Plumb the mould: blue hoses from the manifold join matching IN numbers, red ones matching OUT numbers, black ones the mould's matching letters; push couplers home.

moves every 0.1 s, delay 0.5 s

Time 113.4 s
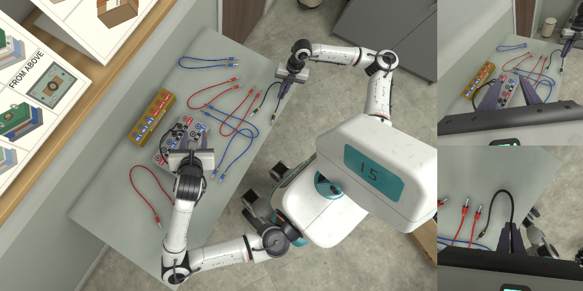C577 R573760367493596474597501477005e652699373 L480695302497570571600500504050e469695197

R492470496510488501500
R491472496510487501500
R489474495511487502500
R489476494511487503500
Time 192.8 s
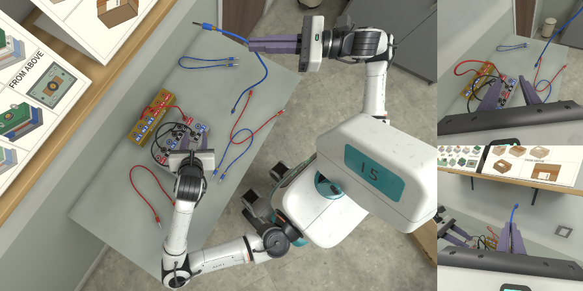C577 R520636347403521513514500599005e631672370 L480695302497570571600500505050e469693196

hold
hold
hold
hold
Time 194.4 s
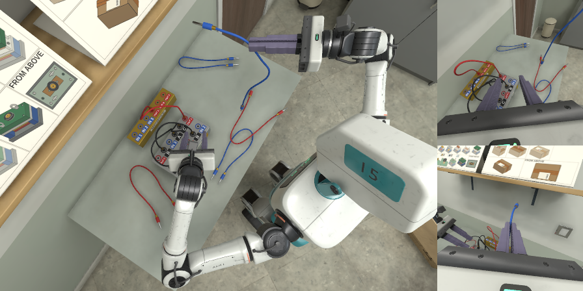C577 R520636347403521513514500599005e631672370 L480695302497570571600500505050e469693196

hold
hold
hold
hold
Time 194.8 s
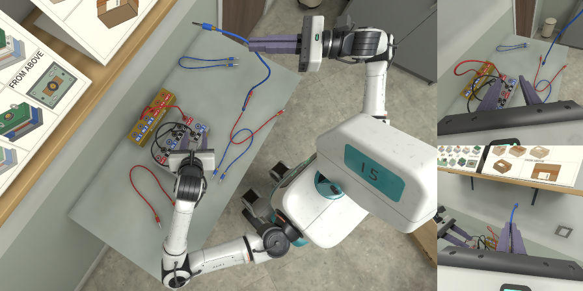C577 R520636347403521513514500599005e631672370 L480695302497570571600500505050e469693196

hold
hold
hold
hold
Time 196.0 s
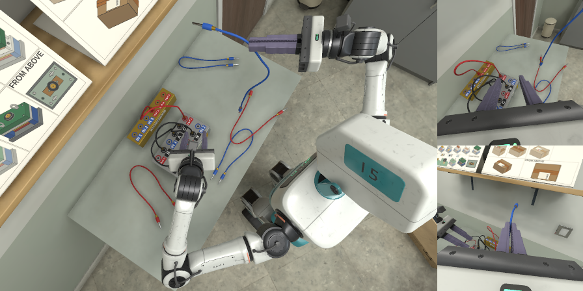C577 R520636347403521513514500599005e631672370 L480695302497570571600500505050e469693196

hold
hold
hold
hold
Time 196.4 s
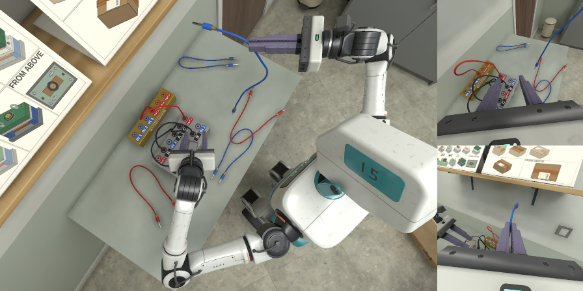C577 R520636347403521513514500599005e631672370 L480695302497570571600500505050e469693196

hold
hold
hold
hold
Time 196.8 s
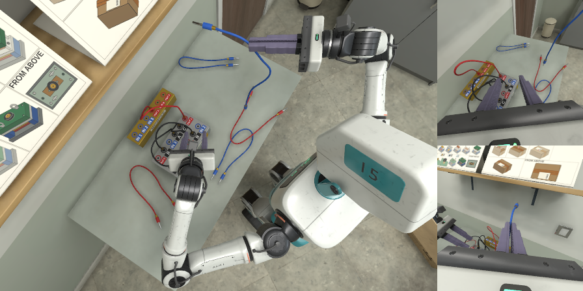C577 R520636347403521513514500599005e631672370 L480695302497570571600500505050e469693196

hold
hold
hold
hold
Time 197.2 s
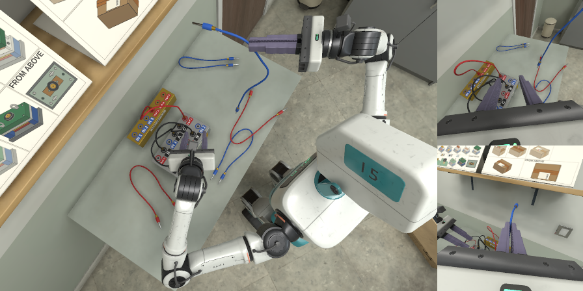C577 R520636347403521513514500599005e631672370 L480695302497570571600500505050e469693196

hold
hold
hold
hold
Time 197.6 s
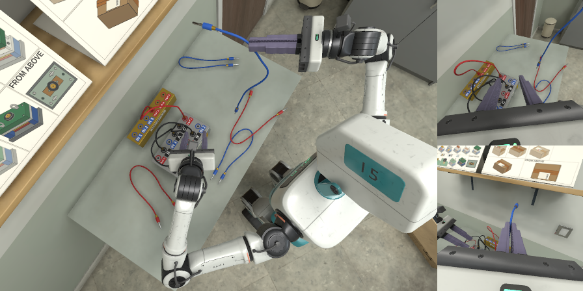C577 R520636347403521513514500599005e631672370 L480695302497570571600500505050e469693196

hold
hold
hold
hold
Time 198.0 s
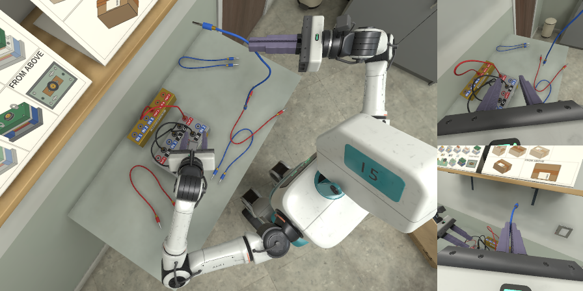C577 R520636347403521513514500599005e631672370 L480695302497570571600500505050e469693196

hold
hold
hold
hold
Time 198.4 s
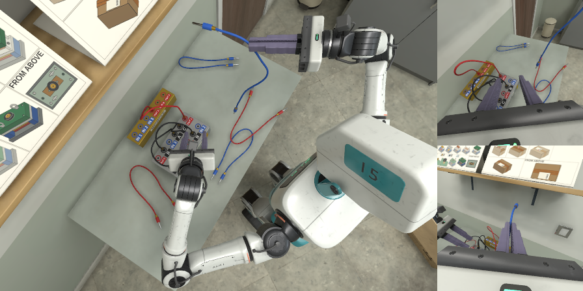C577 R520636347403521513514500599005e631672370 L480695302497570571600500505050e469693196

hold
hold
hold
hold
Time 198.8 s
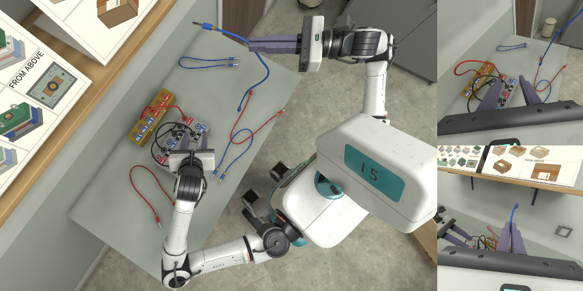C577 R520636347403521513514500599005e631672370 L480695302497570571600500505050e469693196

hold
hold
hold
hold
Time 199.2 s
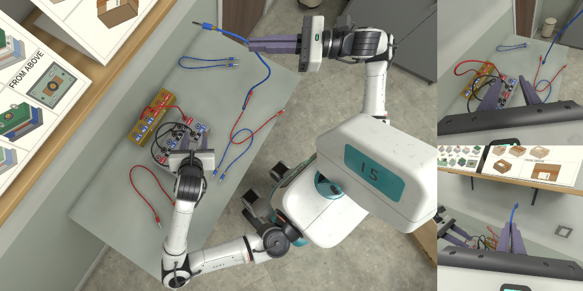C577 R520636347403521513514500599005e631672370 L480695302497570571600500505050e469693196

hold
hold
hold
hold
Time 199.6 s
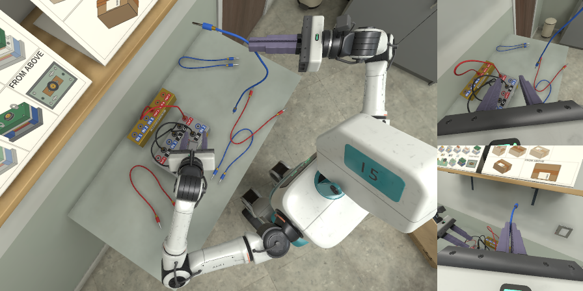C577 R520636347403521513514500599005e631672370 L480695302497570571600500505050e469693196

hold
hold
hold
hold
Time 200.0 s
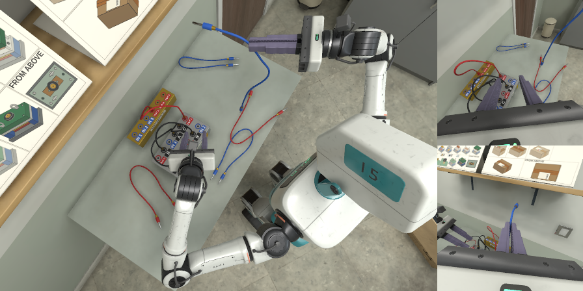C577 R520636347403521513514500599005e631672370 L480695302497570571600500505050e469693196

hold
hold
hold
hold
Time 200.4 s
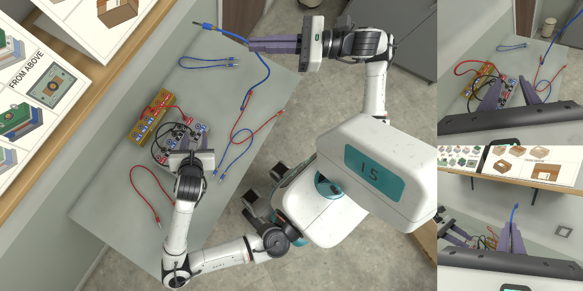C577 R520636347403521513514500599005e631672370 L480695302497570571600500505050e469693196

hold
hold
hold
hold
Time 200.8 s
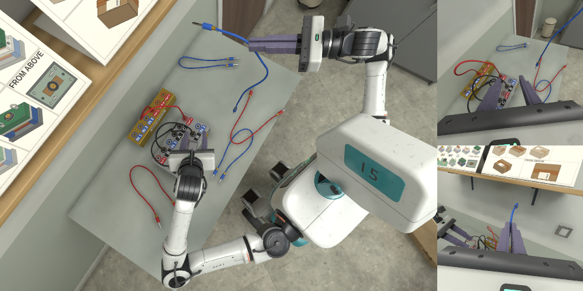C577 R520636347403521513514500599005e631672370 L480695302497570571600500505050e469693196

hold
hold
hold
hold
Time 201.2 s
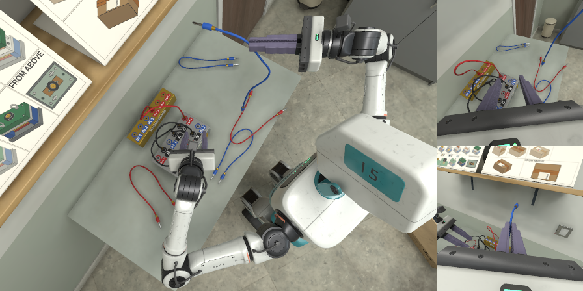C577 R520636347403521513514500599005e631672370 L480695302497570571600500505050e469693196

hold
hold
hold
hold
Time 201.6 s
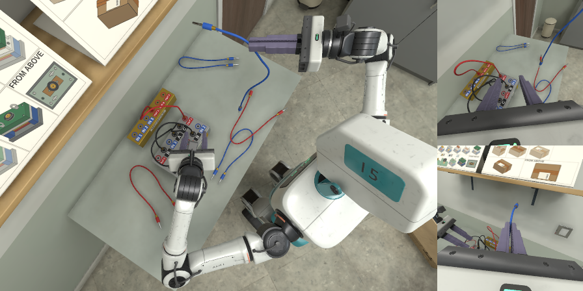C577 R520636347403521513514500599005e631672370 L480695302497570571600500505050e469693196

hold
hold
hold
hold
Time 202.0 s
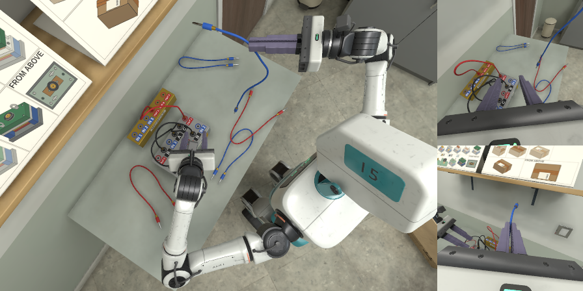C577 R520636347403521513514500599005e631672370 L480695302497570571600500505050e469693196

hold
hold
hold
hold
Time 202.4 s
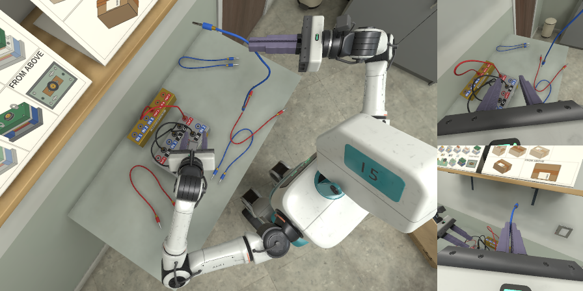C577 R520636347403521513514500599005e631672370 L480695302497570571600500505050e469693196

hold
hold
hold
hold
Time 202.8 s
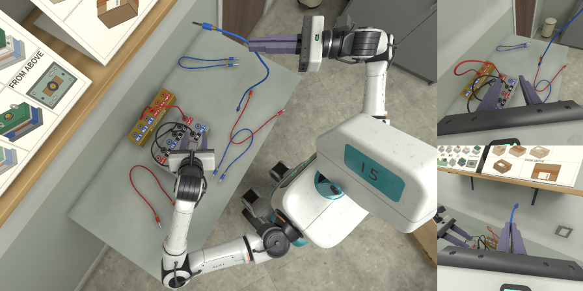C577 R520636347403521513514500599005e631672370 L480695302497570571600500505050e469693196

hold
hold
hold
R499498500
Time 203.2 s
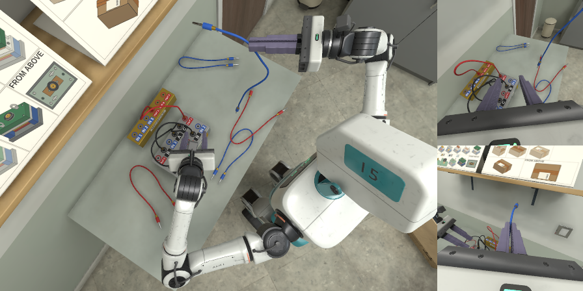C577 R520636347403521513514500599005e631672370 L480695302497570571600500505050e469693196

R498496499 L500501500500501500506
R495492496 L503504501
R492488494 L506508502500503500500
R490485491 L512515504500506500500
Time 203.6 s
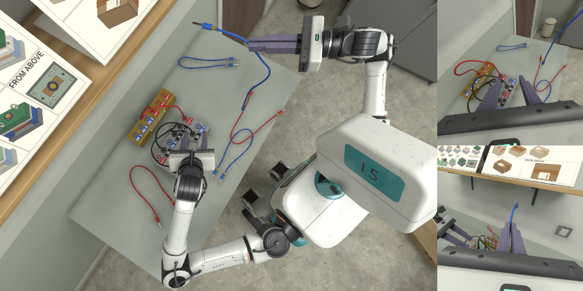C577 R520636347403521513514500599005e631672370 L480695302497570571600500505050e469693196

R488484490 L517523506500509500500
R486483490 L522529508500511500500e501507496
R486483490 L524532509500512500500
R487483489 L523531508500511500500
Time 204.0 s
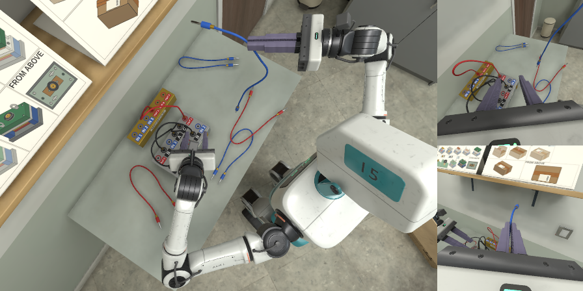C577 R518633346403521513513500599005e629671369 L481696302498571571600500503050e470694195

R486483489 L520527506500509500500
R486483490 L514518504500507500500
R487484490 L508510503500504500500
R488486491 L504505501500502500500
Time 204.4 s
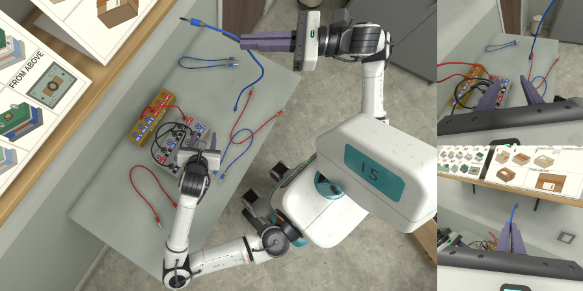C577 R513626341403521513514500599005e622665366 L489707305508571570599500489056e470697194

R490489492
R493493494 L500500500
R496496496
R498498499
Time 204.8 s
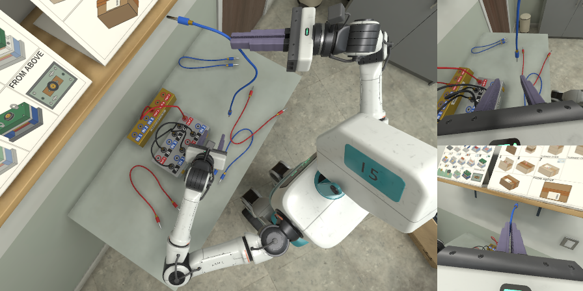C577 R507619337403521513514500599005e615658361 L497717308516571569597500477056e469700195

hold
hold
hold
hold
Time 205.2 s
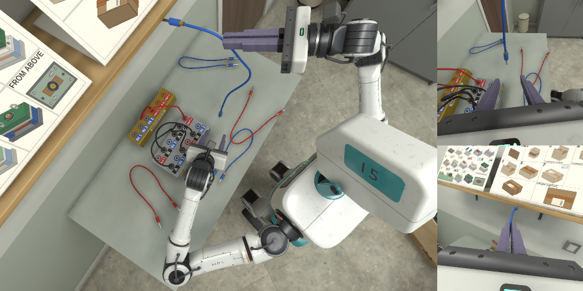C577 R503615334403521513514500599005e611654356 L497718308517571569597500476056e469701195

hold
hold
hold
hold
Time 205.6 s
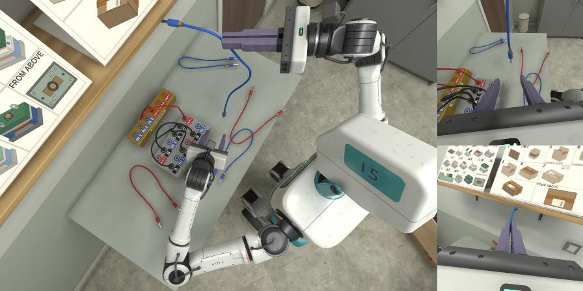C577 R502615333403521513514500599005e610654356 L497718308517571569597500476056e469701195

hold
hold
hold
hold
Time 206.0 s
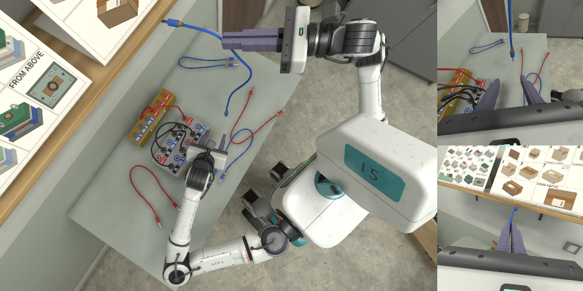C577 R502615333403521513514500599005e610654356 L497718308517571569597500476056e469701195

L502498507499500502482
L504495516497500504500
L507493528496500506500
L510493536495500507500
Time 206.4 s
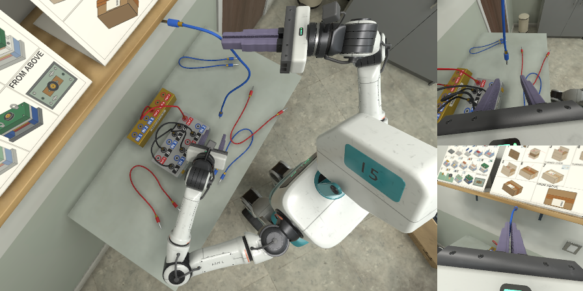C577 R502615333403521513514500599005e610654356 L497718308517571569597500476056e469701195

L510496536496500505500
L508499531498500503500
L505501521
L503500513
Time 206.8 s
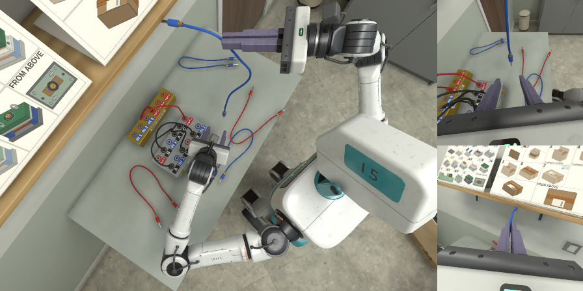C577 R502615333403521514514500599005e610654356 L498717313514573566597503475041e468700201

L502500506
hold
hold
L500500500500500500462
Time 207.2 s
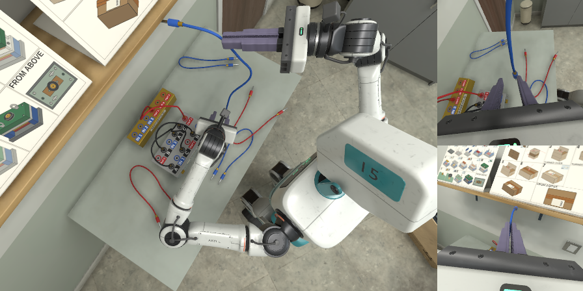C577 R502615333403521514514500599005e610654356 L502715327510578562596508475038e467696223

hold
hold
hold
hold
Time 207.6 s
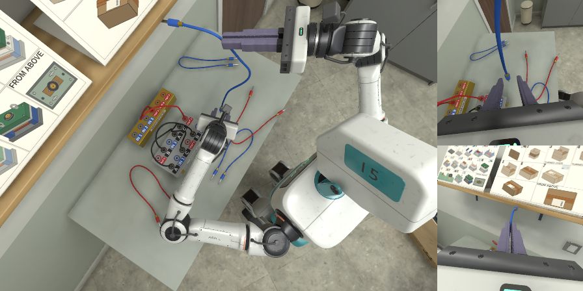C577 R502615333403521513514500599005e610654356 L503715330510577562596508475038e467695226

hold
hold
hold
R498503501 L495497501501499500500
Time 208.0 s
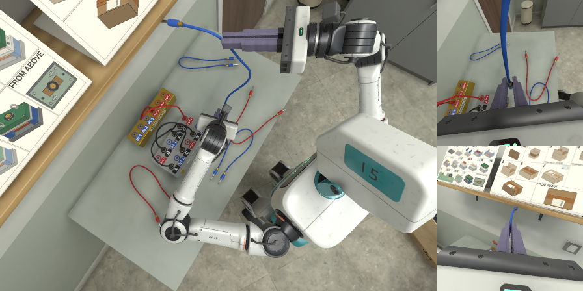C577 R502615333403521513514500599005e610654356 L503715330510578562596508475014e467695226

R495506502500500499500 L488494501501497499500
R494507503 L477489503501495499500
R493508503500500499500 L467485505501494499500
R493509503500500498500 L458480506501492499500
R491511504499501498500 L453477506501491499500
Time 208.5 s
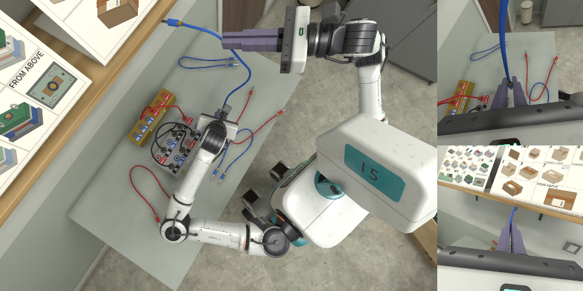C577 R502615333403521513514500599005e610654356 L503715330510578562596508475013e467695226

R489513505499501498500 L452476506502490499500e501489499
R488514506500501498500 L452477507502490499500e502486504
R488515506500501498500 L451477507502490499500
R487516506499500498500 L451477507502490499500
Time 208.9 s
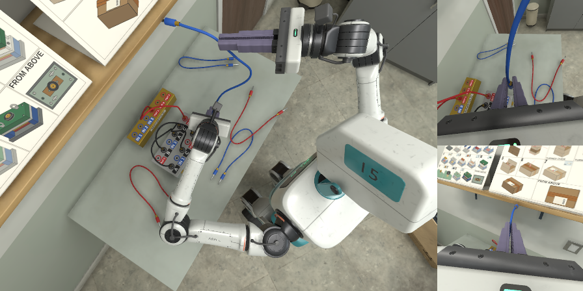C577 R500618334403522513514500599005e609655357 L493711331507576564598507481013e467695225

R486518507499500498500 L451478507502490500500
R485519508500501497500 L451481507501490499500
R484519508500501497500 L450488507501490499500
R483520508499501497500 L450497507502490499500
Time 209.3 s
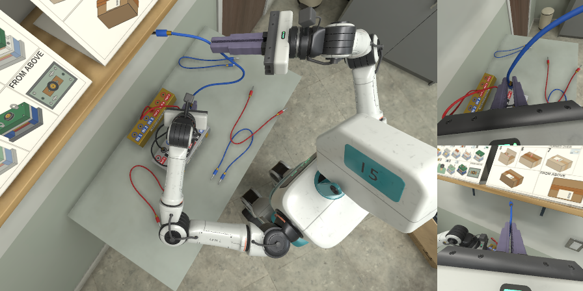C577 R495623336404525514515500599005e607657357 L472701333499575566600505495013e468690225

R482523509499501497500 L452509507502490500500
R480525510500501496500 L454520506502490500500
R477529511499501495500 L458528506502491499500
R474532512499501495500 L462533505501493499500
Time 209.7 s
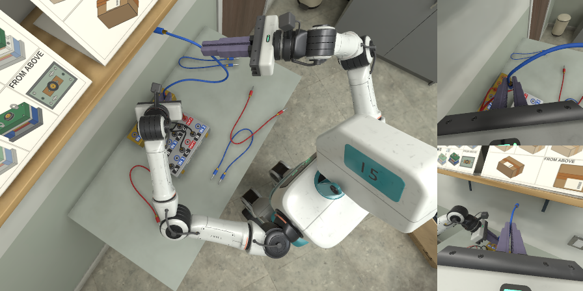C577 R489631339406529515516500599005e603660357 L451691336492574567599503510013e469685231

R471535514499502495500 L471539504501495500500
R471536515499502495500 L480543503501496500500
R471536513499501495500 L489547500501497500500
R472534513499501495500 L496548500
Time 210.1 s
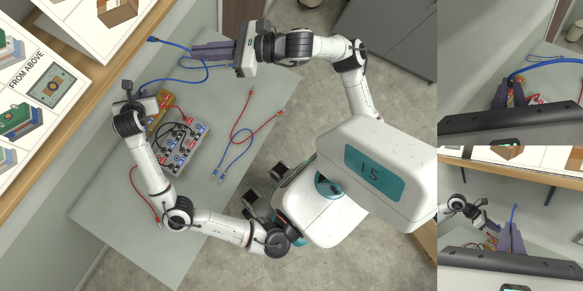C577 R481641343407534516517500599005e599663356 L430694339483573566597501524013e471684237

R474532513500502495500 L500545500
R476530512500502496500 L501541500
R479526510499501497500 L500536500
R482523509499501497500 L500530500
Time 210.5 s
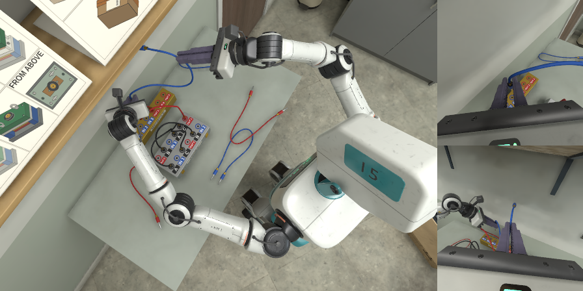C577 R469656349411542517519501598005e590668354 L416711340478572566595499532013e470691238

R487517507500501497500 L500520500
R491512504 L500512500
R495505503
hold
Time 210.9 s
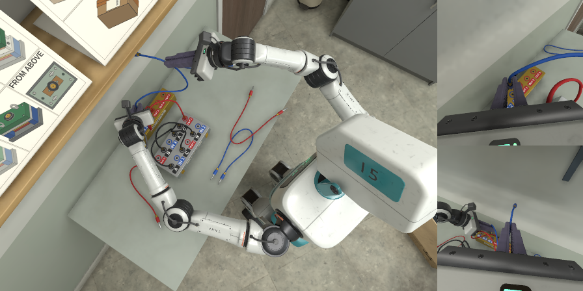C577 R457671355415549518521500598005e581672348 L415731340478572566594499533013e468702234

hold
L500500500
R500500500
hold
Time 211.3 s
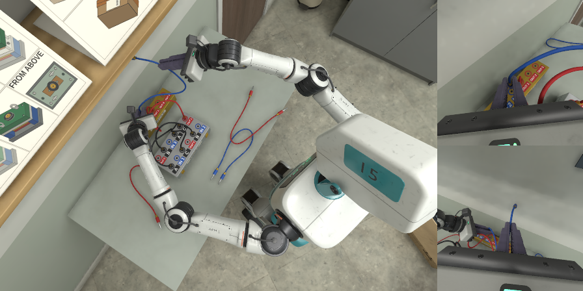C577 R450679357417553519522500598005e575674342 L415741340478572566594499533013e468706232

hold
hold
hold
hold
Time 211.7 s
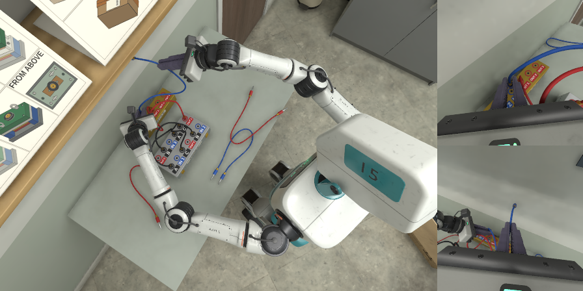C577 R450679358417553519522500598005e574675341 L415741340478572566594499533013e468707232

L499505499
L499510498
L498513499
L498513501
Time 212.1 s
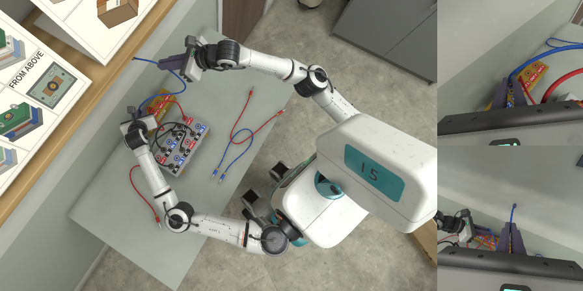C577 R450679358417553519522500598005e574675341 L415741340478572566594499533013e468707232

L499511502
L500509501
L500507500
hold
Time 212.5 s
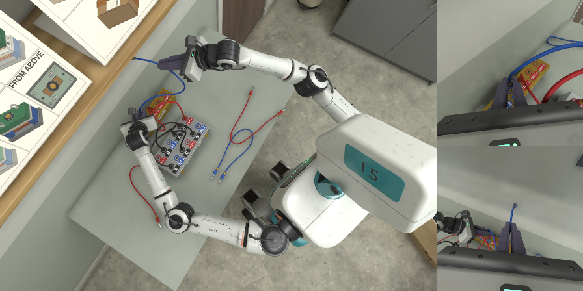C577 R450679358417553519522500598005e574675341 L415744340478572566594499533013e468708232

hold
L500508500499500500500
L500516499
L499525498497500499500
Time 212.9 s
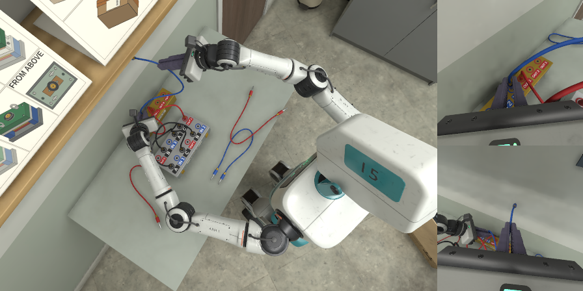C577 R450679358417553519522500598005e574675341 L415748340478572566594499533013e469710232

L499533497495500498500
L499535496494499498500
L499541496494499497500
L499542496494500497500
hold
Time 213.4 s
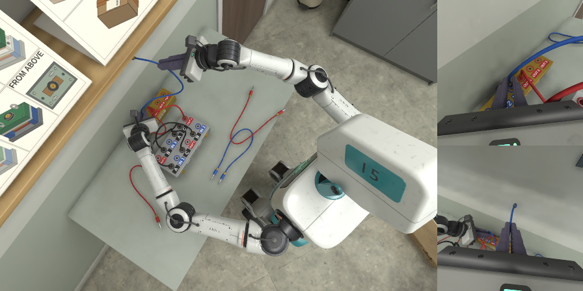C577 R450679358417552519522500598005e574675341 L415749340477571566594499533013e469711232

hold
L500515498497500499500
L500501499500500500500
L501498500500500500500
